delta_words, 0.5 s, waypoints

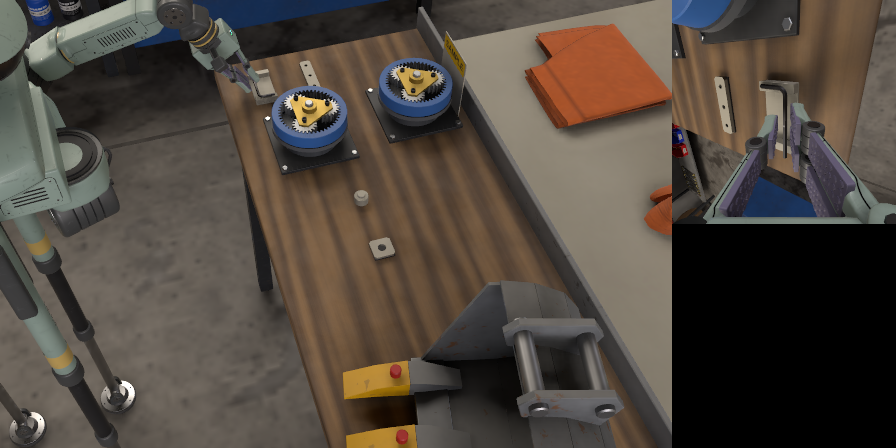R -191 1133 1287, 48 87 14, -83 50 -24, 13. Base. Camera 1181, 0 79 62, 100 0 0

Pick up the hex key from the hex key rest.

R right 8 down 19 away 4 tipaway 0 B500500500
